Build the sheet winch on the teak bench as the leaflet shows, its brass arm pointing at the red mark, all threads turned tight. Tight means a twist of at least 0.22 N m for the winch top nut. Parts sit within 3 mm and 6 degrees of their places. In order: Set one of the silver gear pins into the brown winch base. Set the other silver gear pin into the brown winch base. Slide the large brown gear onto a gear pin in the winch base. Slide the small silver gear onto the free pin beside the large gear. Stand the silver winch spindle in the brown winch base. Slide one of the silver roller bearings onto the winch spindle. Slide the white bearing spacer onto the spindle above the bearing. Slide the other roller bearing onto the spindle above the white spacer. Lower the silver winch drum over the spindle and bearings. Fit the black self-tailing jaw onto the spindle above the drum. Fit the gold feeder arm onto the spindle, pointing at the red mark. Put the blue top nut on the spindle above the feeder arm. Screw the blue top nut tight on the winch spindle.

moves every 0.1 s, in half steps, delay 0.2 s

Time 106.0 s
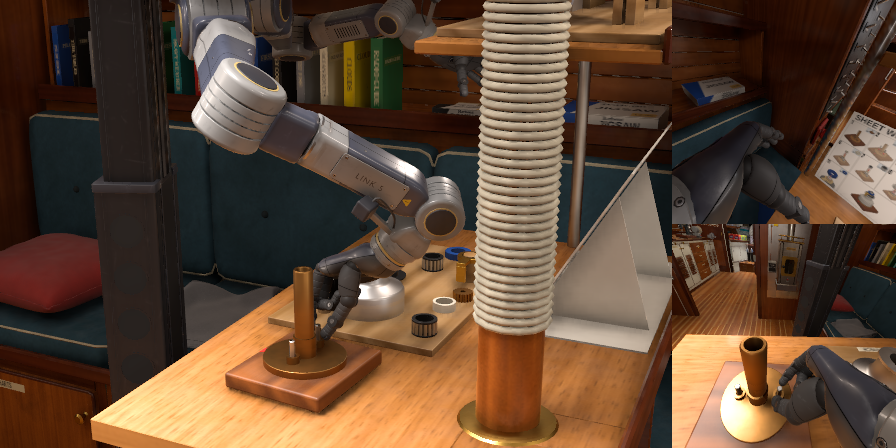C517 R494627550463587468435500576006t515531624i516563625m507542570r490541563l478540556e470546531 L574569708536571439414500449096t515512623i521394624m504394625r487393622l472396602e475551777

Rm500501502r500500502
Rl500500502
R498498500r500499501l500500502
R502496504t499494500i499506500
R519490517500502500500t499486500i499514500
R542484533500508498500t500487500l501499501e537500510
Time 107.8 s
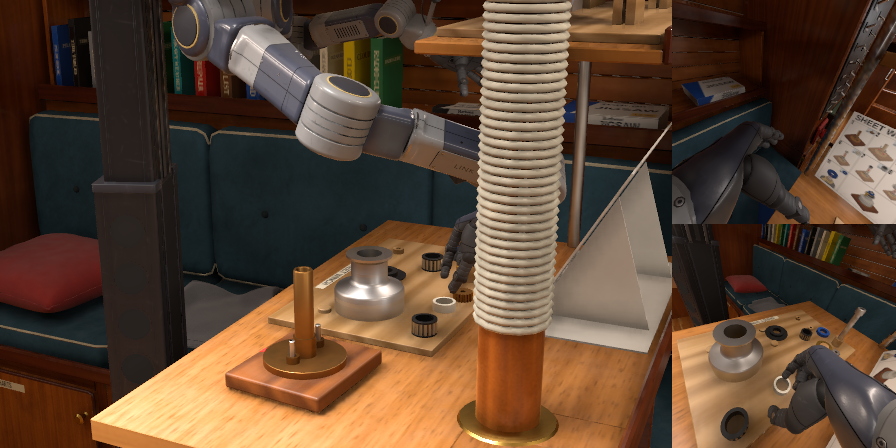C517 R548623592461592499496500600028t515517624i515577625m507543574r490540566l479539560e503554551 L574570709536571439414500449096t515512623i521394624m504394625r487393622l472396602e475551777

R525518543500522494500
R510522527500516496500
R499522514
R494518506500504498500
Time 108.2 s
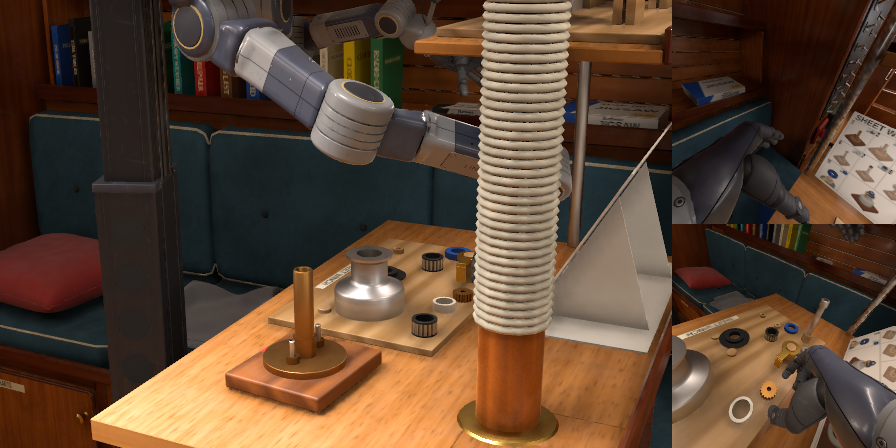C517 R556627605464593506516500599028t515517624i515577625m507543574r490540566l479539560e504557554 L574570709536571439414500449096t515512623i521394624m504394625r487393622l472396602e475551777

hold
hold
hold
hold
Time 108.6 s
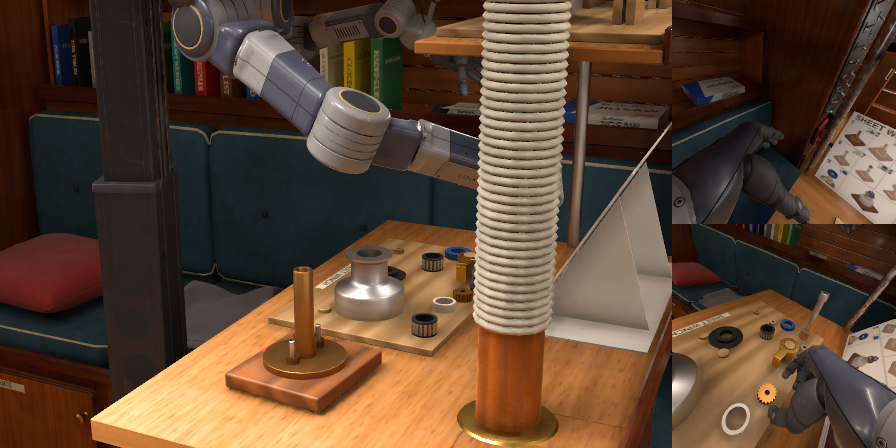C517 R556630606465593506519500598028t515517624i515577625m507543574r490540566l479539560e504559554 L574570709536571439414500449096t515512623i521394624m504394625r487393622l472396602e475551777

R490512501
R482524501500502498500
R480524501
R484518501
R486514501502500500500
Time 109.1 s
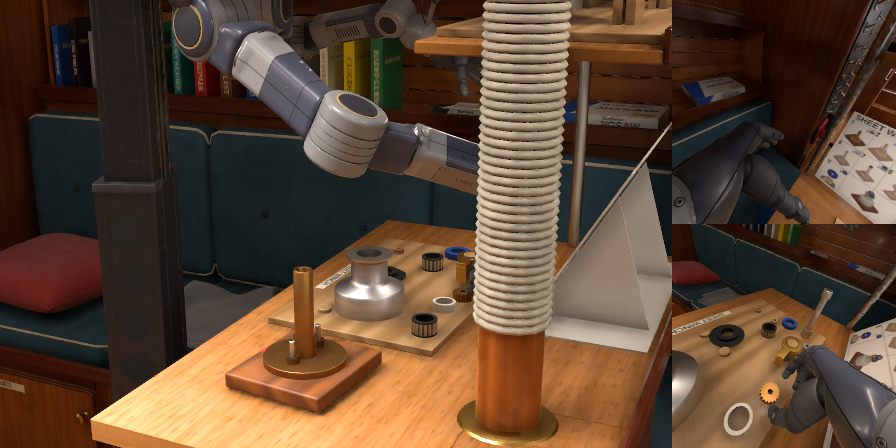C517 R554633606465594507520500598028t515517624i515577625m507543574r490540566l479539560e501561553 L574570709536571439414500449096t515512623i521394624m504394625r487393622l472396602e475551777

R490510503e500502502
R494506500
hold
hold
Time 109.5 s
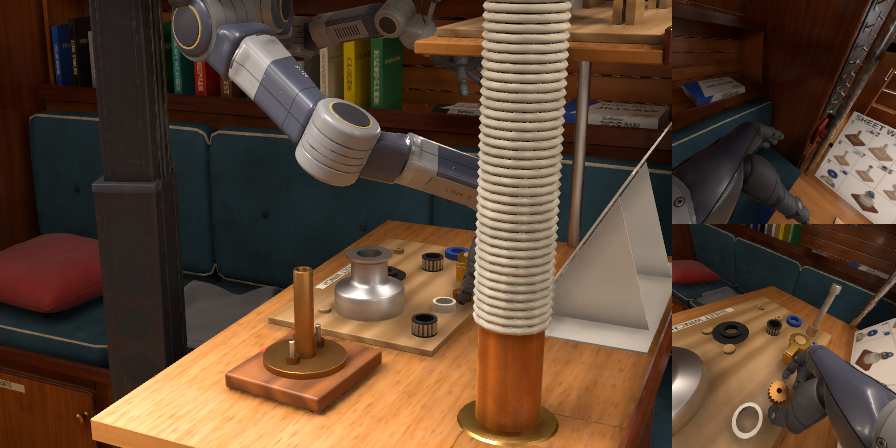C517 R552636607465593508520499598028t515517624i515577625m507543574r490540566l479539560e500562553 L574569709536571439414500449096t515512623i521394624m504394625r487393622l472396602e475551777

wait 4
R498498498
hold
hold
hold
Rt500505500i500496500
hold
Rt500505500i500496500
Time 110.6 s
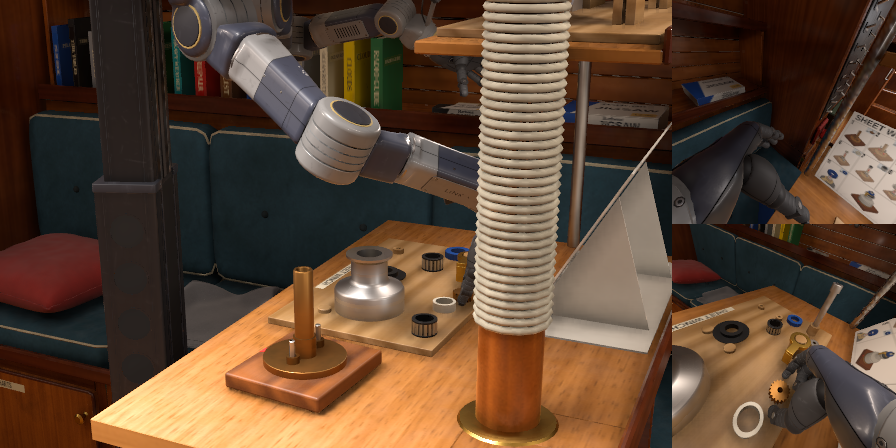C517 R552636606465593508520499598027t515518624i515576625m507543574r490540566l479539560e500562553 L574570709536571439414500449096t515512623i521394624m504394625r487393622l472396602e475551777

Rt500504500i500496500
Ri500496500
Rt499503500i500496500
Rt500503500i500496500
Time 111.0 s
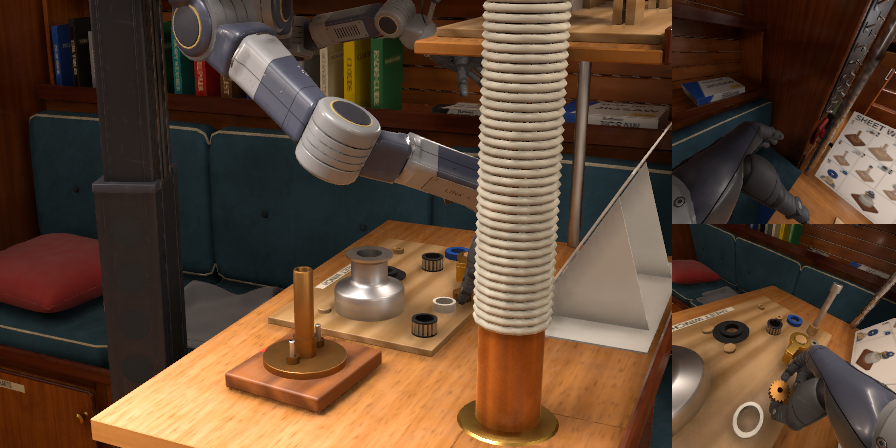C517 R552636606465593508520499598019t515523624i515571625m507543574r490540566l479539560e500562553 L574570709536571439414500449096t515512623i521394624m504394625r487393622l472396602e475551777

Rt500504500i500496500
Rt500499500i500499500
Rt500506499i501494499r500500499l500500499
Rt501513497i502488497m500500497r500500497l500500497
Rt501517495i502484495l501500497
Rm500500497r500500497
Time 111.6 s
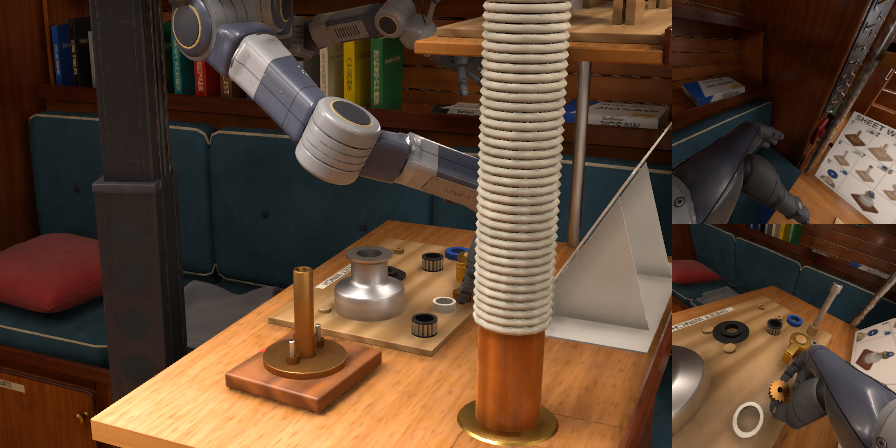C517 R552636606465593508520499598016t515525624i515568625m507543574r490540566l479539559e500562553 L574570709536571439414500449096t515512623i521394624m504394625r487393622l472396602e475551777

Rt501517495i502483495m500500497r500500497l501501497
Rt501511498i502489498m500500497
Rt501507499i501494499m500500497r500500497
Ri501493499m500500497r500500497l500500498
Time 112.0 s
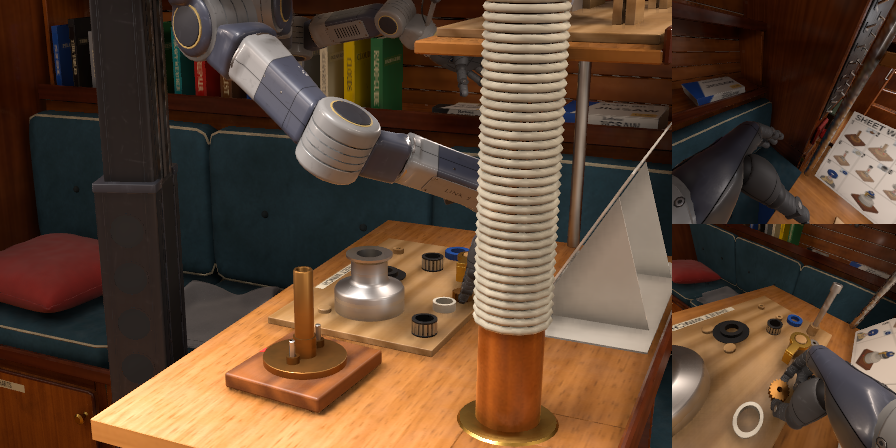C517 R552636606465593508520499598014t515526624i515567625m507543569r490540562l479539556e500562553 L574570709536571439414500449096t515512623i521394624m504394625r487393622l472396602e475551777

R496488498m500500497l500500498
R494468496500496500500m500500497r500501498
R481450483500490500500
R462440464500482500500m500501499l500501499
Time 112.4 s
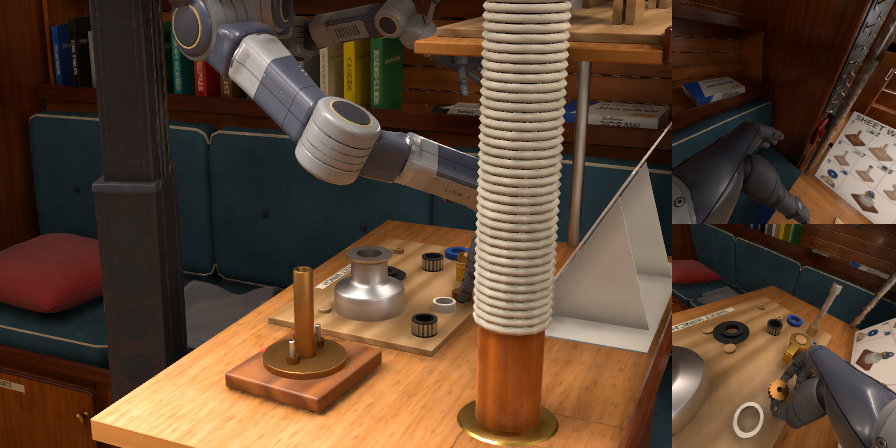C517 R552634606465593507519499598015t515526624i515568626m507544566r490540559l479540553e500561552 L574570709536571439414500449096t515512623i521394624m504394625r487393622l472396602e475551777

R443442445500476500500t501509498i502491498m500501499r499501499e467464456
R428454430500472500500t501511498i502489497l500501499e461464454
R421466425500470502500t501513497i502487496r500501499l500501499e455472459
R419472423500468502500t501514497i502486496r500501499e454478465
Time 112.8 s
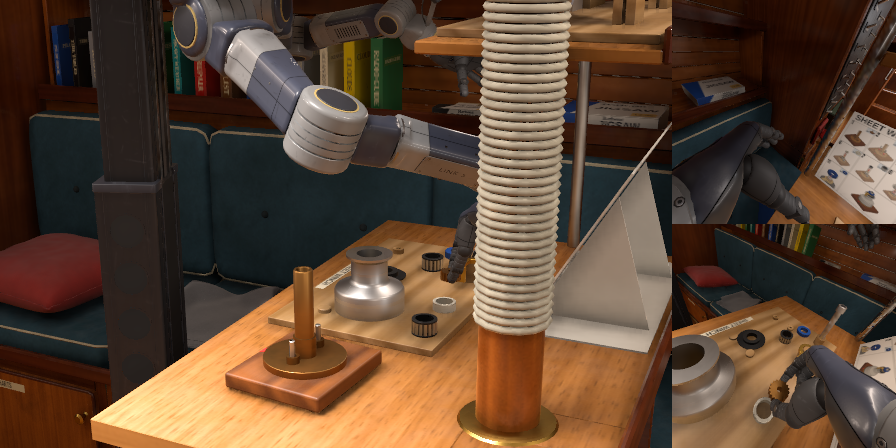C517 R542623597465594502504500600015t515526624i515567626m507544564r490541558l479541552e492554542 L574570709536571439414500449096t515512623i521394624m504394625r487393622l472396602e475551777

R419476421500468502500t501516496i502485496m500501499e450478467
R419480421500468502500t501517495i502484495r500501499e450476471
R419486421500468502500t501518495i502483495r500501499e448476473
R417488421500468502500t502518495e444476475
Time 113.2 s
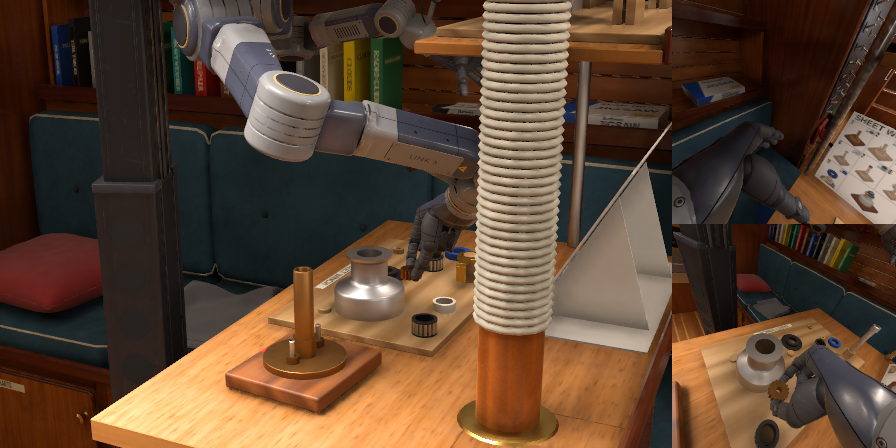C517 R525617579465594494481500598014t515526624i515567625m507545563r490542557l478541551e480548535 L574570709536571439414500449096t515512623i521394624m504394625r487393622l472396602e475551777

R417494423500468500500e447478479
R421500425498470500500e447478483
R430506434498474502500e455484489
R443512449500480502500e468492494
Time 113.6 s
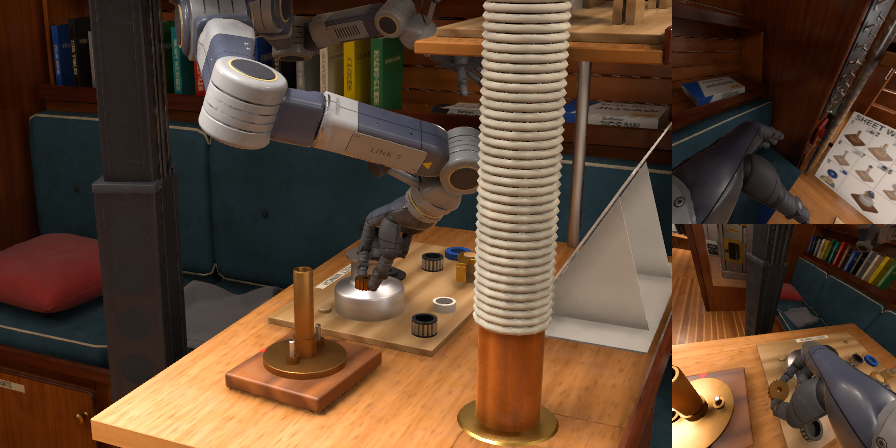C517 R507615562468594485458500591014t515527624i515567625m507545563r490543556l478542551e467543530 L574569708536571439414500449096t515512623i521394624m504394625r487393622l472396602e475551777

R458518465500486502500e478498497
R473520478500490500500e486502499
R481518487e494506500
R488514493498498500500
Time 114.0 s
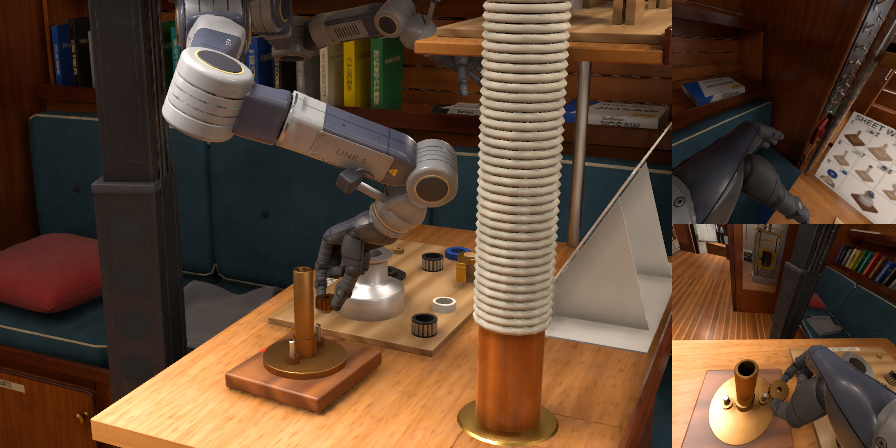C517 R496618552470593481446500584014t515527624i515567625m507545563r490543556l478542551e460542529 L574569708536571439414500449096t515512623i521394624m504394625r487393622l472396602e475551777

R492508495
R494504498
hold
hold
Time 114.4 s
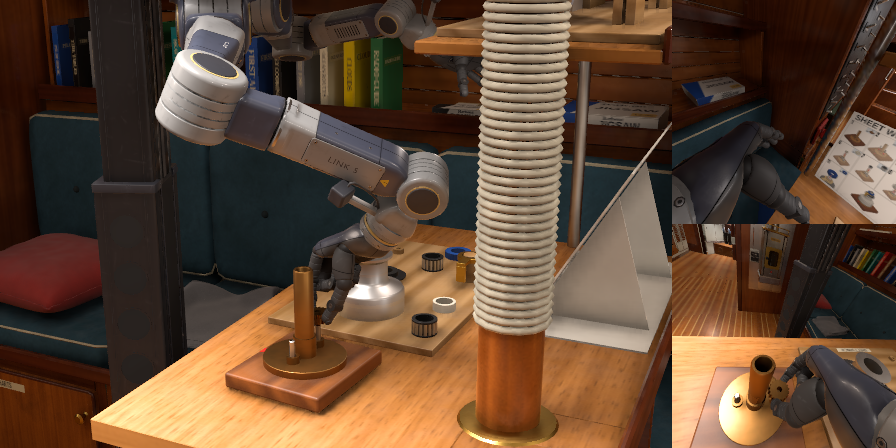C517 R494621550470593480445500583014t515527624i515567625m507545563r490543556l478542551e459543529 L574569708536571439414500449096t515512623i521394624m504394625r487393622l472396602e475551777

hold
hold
hold
R500498502
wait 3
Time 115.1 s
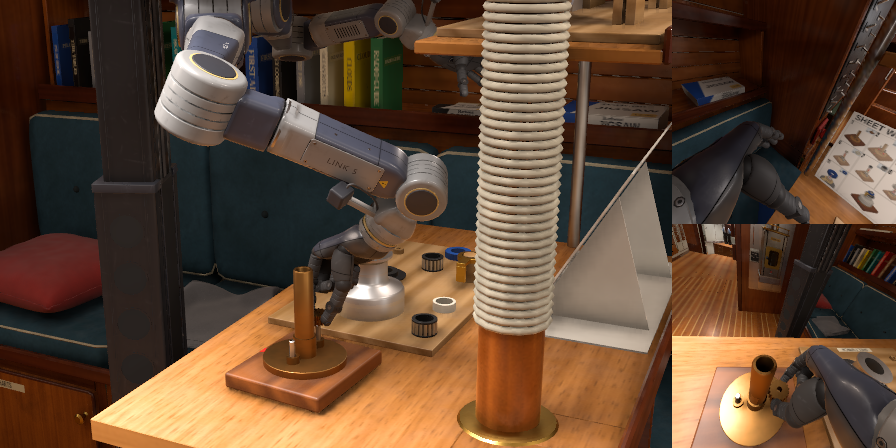C517 R494621550470593480445500583014t515527624i515567625m507545563r490543556l478542551e460543529 L574569708536571439414500449096t515512623i521394624m504394625r487393622l472396602e475551777

hold
R500500502
R500502502
R498504502
R498506500
R498504500
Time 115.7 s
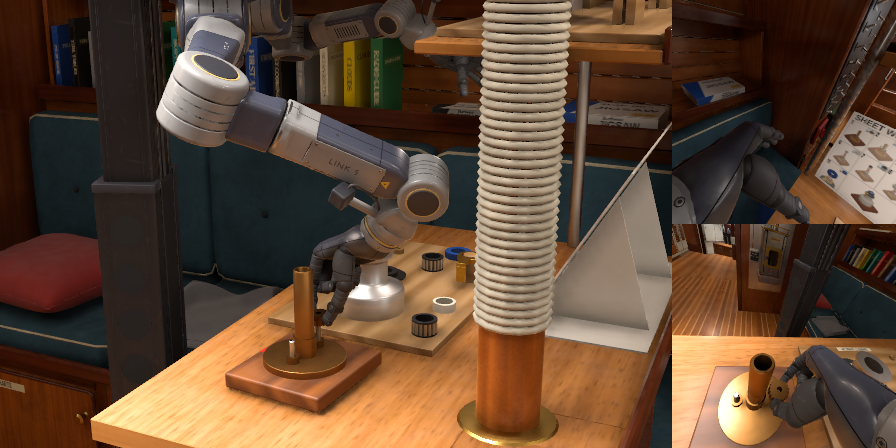C517 R494622550470593480445500583014t515527624i515567625m507545563r490543556l478542551e460544529 L574569708536571439414500449096t515512623i521394624m504394625r487393622l472396602e475551777

R498504502
hold
R498500500
hold
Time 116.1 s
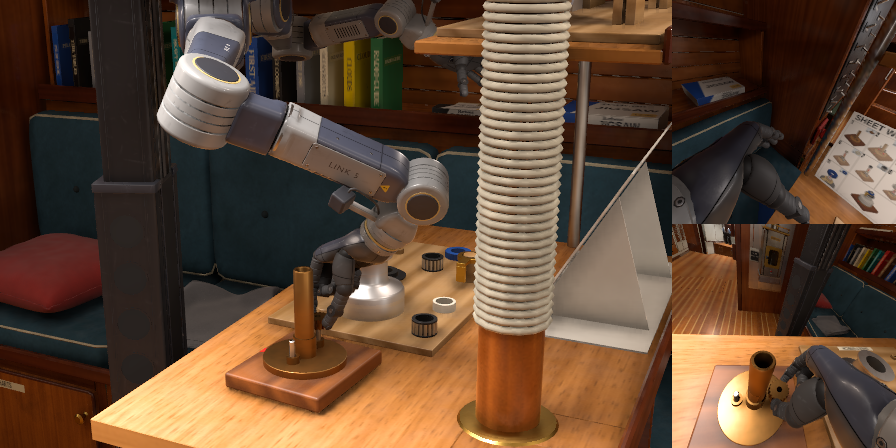C517 R494623550470593480445500583014t515527624i515567625m507545563r490543556l478542551e460544529 L574569708536571439414500449096t515512623i521394624m504394625r487393622l472396602e475551777

hold
R498504500
R498510502
R498514502
R498516500
R498516500
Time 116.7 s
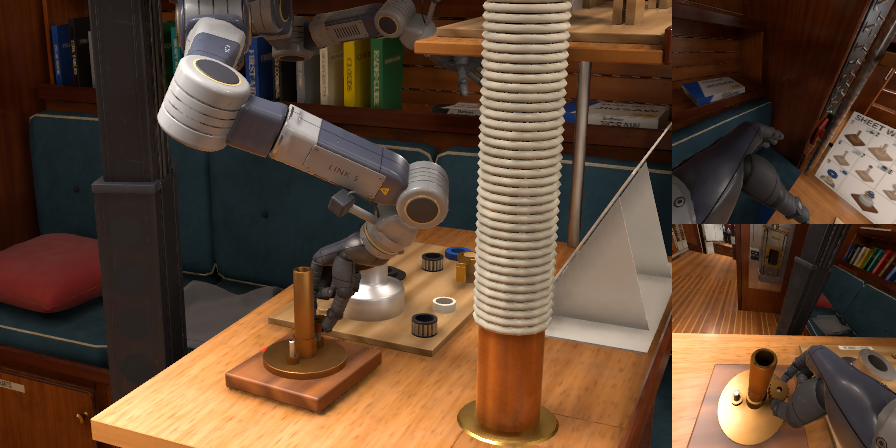C517 R494625550470593480445500583014t515527624i515567625m507545563r490543556l478542551e460546529 L574569708536571439414500449096t515512623i521394624m504394625r487393622l472396602e475551777

R498512500
hold
hold
hold
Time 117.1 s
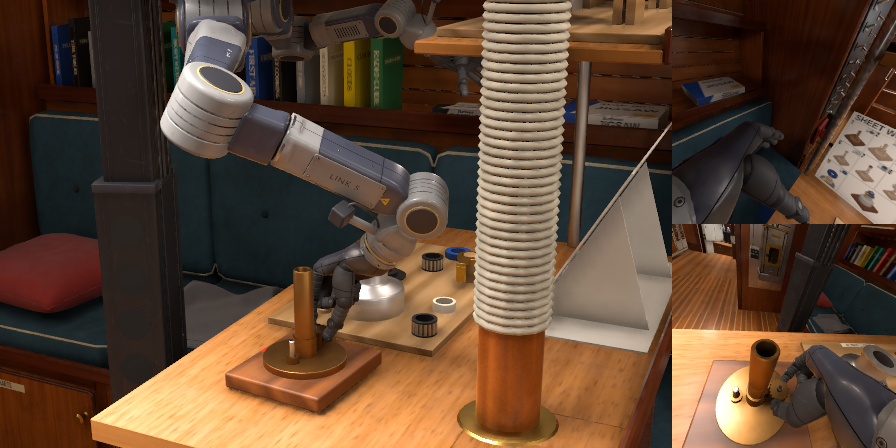C517 R494628550470593480445500583014t515527624i515567625m507545563r490543556l478542551e461547530 L574569708536571439414500449096t515512623i521394624m504394625r487393622l472396602e475551777

Rt501509498i502491498
Rt501500500i500499500
R498496502t500498500i500501500
Rt500497500i500503500
R498496500t500497500i500504500
Rt500494500i500506500m500499503r500499502l500499501
